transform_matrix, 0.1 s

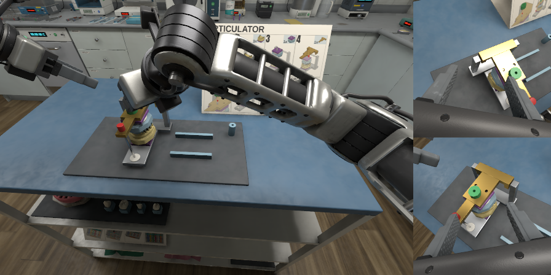R 428 165 209, 50 55 -67, 73 -68 -1, 69. L 481 332 224, 55 -39 -74, -57 -82 0, 70. Base. Camera 121 8 417, 70 7 -71, 10 -100 0
right matrix: 0.461 0.731 0.503 0.428 0.485 -0.682 0.547 0.165 0.743 -0.008 -0.669 0.209; gripper: 0.069
left matrix: 0.606 -0.572 0.553 0.481 -0.422 -0.820 -0.386 0.332 0.675 0.000 -0.738 0.224; gripper: 0.070
base: 0.000 0.000 0.000

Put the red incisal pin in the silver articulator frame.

right matrix: 0.460 0.732 0.503 0.436 0.493 -0.682 0.541 0.147 0.739 0.000 -0.674 0.223
left matrix: 0.606 -0.572 0.553 0.480 -0.422 -0.821 -0.385 0.332 0.674 0.000 -0.738 0.224
